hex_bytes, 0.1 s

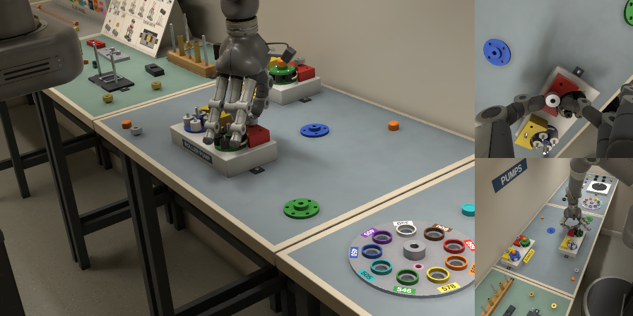R -23 521 1245, 0 100 0, -47 0 -88, 26, tips 0 -26 158, 30 121 160, 0 23 160, -30 115 165. Base. Camera 602, -4 44 90, 100 10 0

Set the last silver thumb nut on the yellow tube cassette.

800800800800800800D4D800800800800800800800800800800800800800800800
